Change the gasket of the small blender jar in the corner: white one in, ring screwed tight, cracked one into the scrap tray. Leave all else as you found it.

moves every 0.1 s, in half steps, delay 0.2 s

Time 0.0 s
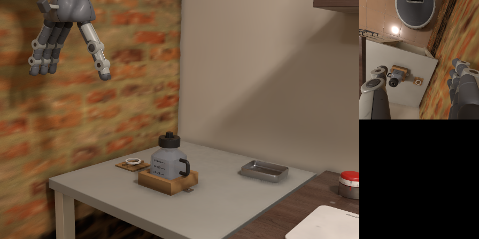C512 R436523489500600500410500543152t500408676i530590678m500590678r470590678e415414402

hold
B503500494
B512500480
B522499461
R507504505 B530499447
R508502501 B534498442
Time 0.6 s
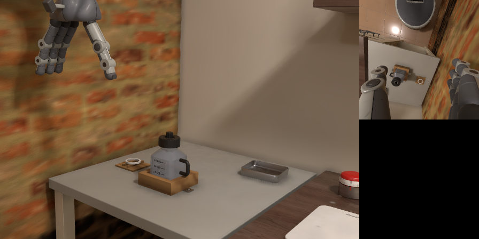C512 R442523490500600500411500546152t500408676i530590678m500590678r470590678e417414403

B532498445
R500498498 B526499455
B516499473
R494498499
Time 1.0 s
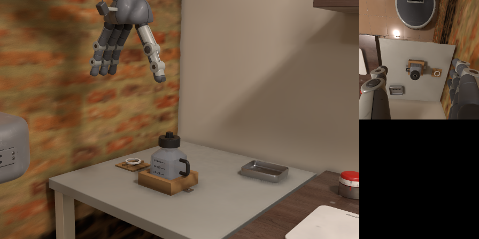C512 R469524493500600500420500560152t500408676i530590678m500590678r470590678e431414411

R492498499
hold
hold
R504502501
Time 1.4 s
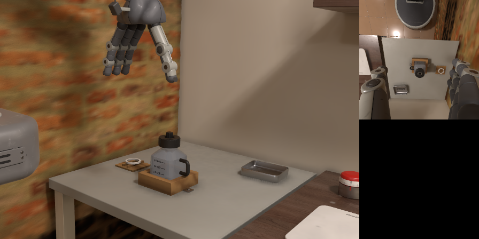C512 R476523493500600500423500563152t500408676i530590678m500590678r470590678e436414413

hold
hold
hold
hold
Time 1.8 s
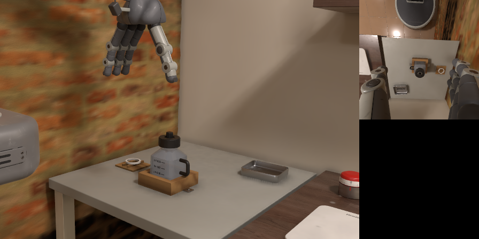C512 R476523493500600500423500563152t500408676i530590678m500590678r470590678e435414413

R505504505500524500500t500506500i500494500m500494500r500494500
R507506509500552500500t500512500i500488500m500488500r500488500
R510510515500574500500i500489500m500489500r500489500
R512512519500590500500t500509499i500490499m500490499r500490499
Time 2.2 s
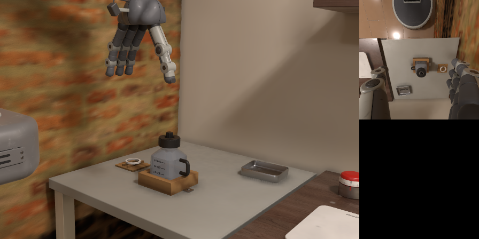C512 R477524493500600500427500569152t500409676i530589678m500589678r470589678e436414413

R513512521500598500500t500508499i500489499m500489499r500489499
R514514518500600500500t500507500i500489500m500489500r500489500
R514512518502600500500t500507500i500488500m500488500r500488500
R514512518502600500500t500507500i500487500m500487500r500487500
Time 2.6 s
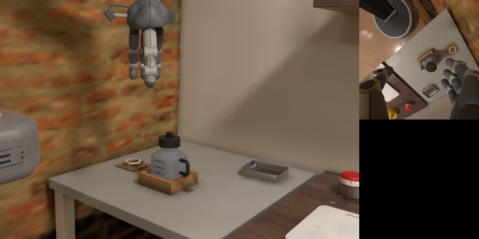C512 R479526497500600500484500599128t500422676i530573678m500573678r470573678e437416419

R513512521500600500500t500508500i500488500m500488500r500488500
R515514520500600500500t500508499i500488500m500488500r500488500
R515514520500602500500t500509499i500488500m500488500r500488500
R512514519500602500500t500510500i500495500m500495500r500495500
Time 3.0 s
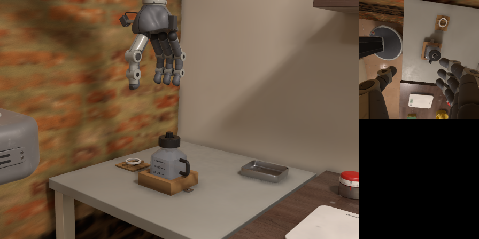C512 R483529502500600500565501576102t500431676i530557678m500557678r470557678e438418424

R512512519500600498500t500511500i500495500m500495500r500495500
R515514520500604498500t500511500
R515514522502606500500t500511500
R515514522502606500500t500504500i500496500m500496500r500496500
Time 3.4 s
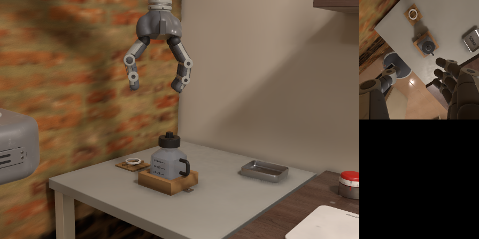C512 R486532507500600499600500508083t500442676i530548678m500548678r470548678e437421431

R515514520500606498500t500502500i500499500m500499500r500499500
R515514520500606498500t500505500i500498500m500498500r500498500
R515514520500606500500t500503500i500501500m500501500r500501500
R515514520500606500500
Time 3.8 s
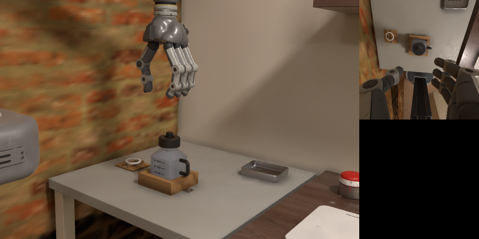C512 R489535511500600500581500441073t500448676i530545678m500545678r470545678e435425439

R515514520500606498500
R515514520502606498500
R513524521502602500500
R512544519500592500500
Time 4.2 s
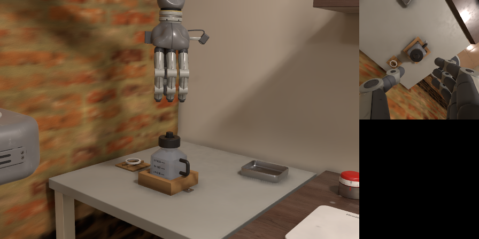C512 R492539516500600499502499400071t500451676i530546678m500546678r470546678e432431447

R512554515500570500500
R507548507500538498500
R500532502
R500514498
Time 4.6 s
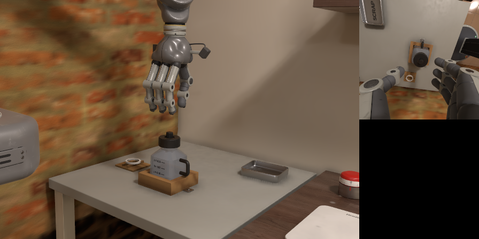C512 R495548520500600500444499417071t500451676i530546678m500546678r470546678e430439456

R500502498502500500500
hold
hold
hold
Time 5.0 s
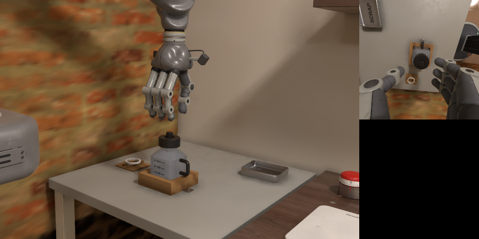C512 R495551520500600500442500418071t500451676i530546678m500546678r470546678e430440458

R498512498
R495528495t500501500i500499500m500499500r500499500
R493548493
R493562493
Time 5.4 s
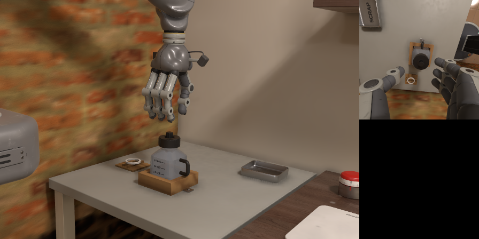C512 R495553519500600500442500418071t500451676i530546678m500546678r470546678e430440458

R497564494
R500554498500500500500t500504500i500496500m500496500r500496500
R500538498t500505500i500495500m500495500r500495500
R500524498t500505500i500495500m500495500r500495500
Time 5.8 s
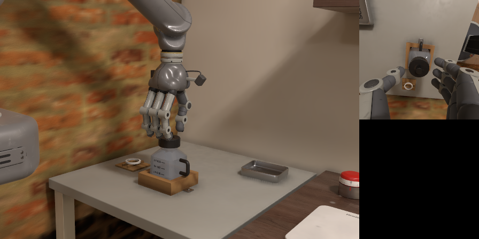C512 R494566518500600500442500418070t500452676i530545678m500545678r470545678e430444461

R500512500t500505500i500495500m500495500r500495500
R500504500t500505500i500495500m500495500r500495500
Rt500505500i500495500m500495500r500495500
Rt500505500i500495500m500495500r500495500
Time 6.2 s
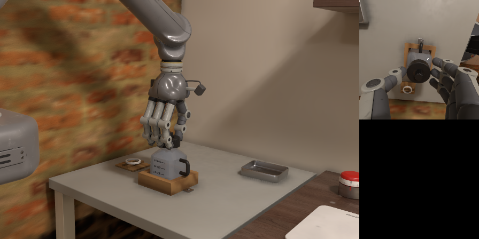C512 R494570518500600500442500418060t500456676i530540678m500540678r470540678e431447464

Rt500501500i500495500m500500499r500495500
Ri500495500r500495500
Ri500495500r500495500
Ri500495500r500495500
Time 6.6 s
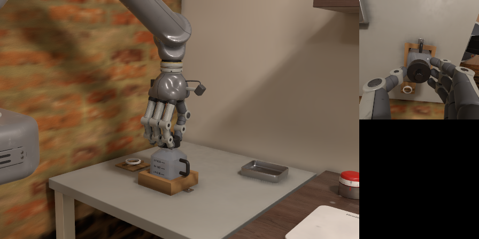C512 R494570518500600500442500418055t500459676i530534678m500538678r470534678e431447464

Ri500495500m500501501r500495500
Ri500495500r500495500
Ri500495500r500495500
Ri500495500r500495500
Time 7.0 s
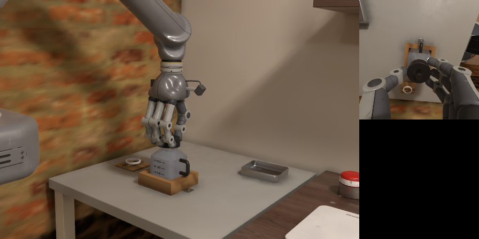C512 R494570518500600500442500418057t500459676i530528678m500539678r470528678e431447464

Ri500495500r500495500
Ri500495500r500499500
Rt500506499i500498499m500497499r500498499
R500500500500494500500t500518496i500493497m500491498r500492497
R500500500500486500500t500528492i500488495m500486497r500487495
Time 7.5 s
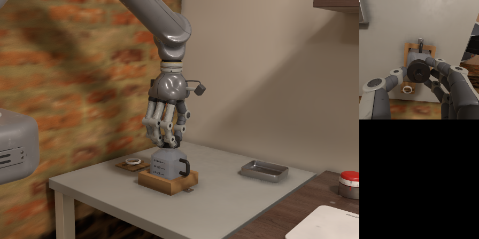C512 R493570518500600500442500418057t500459676i530523679m500540678r470523678e431447464

R500498500500478500500t500529491i500486495m500486497r500486495
R500498500500470500500t500528491i500486495m500484497r500484495
R500498500500456500500
R500498500500440500500
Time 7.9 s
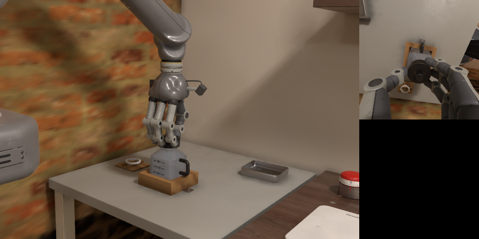C512 R493570518500600500451500413052t500462676i530522677m500538678r470523678e432447463

R502500500500420500500
R502498500500402500500
R502498500500396502500
R502498500500394502500
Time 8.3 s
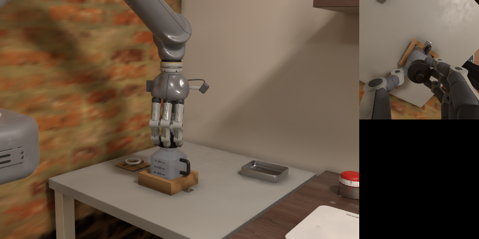C512 R493570518500600500494500400052t500462675i530521677m500538678r470523678e436445461

R500498500500394500500
R500498500500394500500
R500498500500396502500
R502498500502396502500
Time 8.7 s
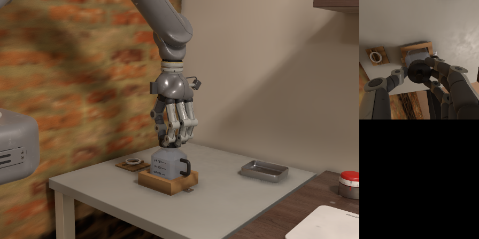C512 R494570518500600499568499427052t500462676i530521677m500538678r470523678e444443456

R500498500502394500500
R500498500500394500500
R500500500500396502500
R500500500500396502500
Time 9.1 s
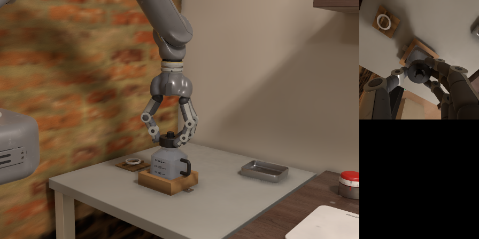C512 R494570518500600500600500499052t500462675i530521677m500538678r470523678e451442452

R500498500500394500500
R500500500500394500500
R498500500500394500500
R500498498500396502500
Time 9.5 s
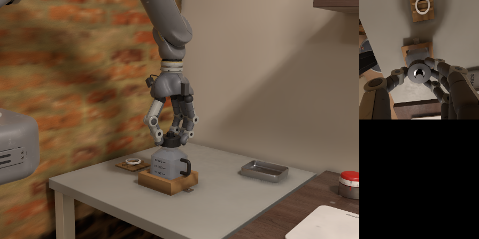C512 R494570518500600500570500571052t500462676i530521677m500538678r470523678e457442448

R500498500500396502500
R500498500500394500500
R498498500500394500500
R498500498500396500500
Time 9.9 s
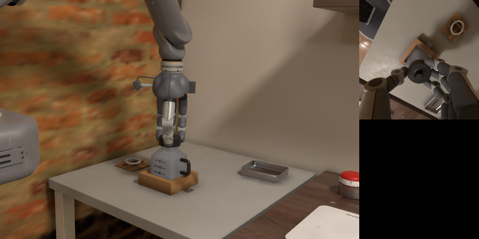C512 R494570518500600500507500600052t500462676i530521677m500538678r470523678e464442444

R500500498500396500500
R500498498500394500500
R500498500500394500500
R500498500500396500500
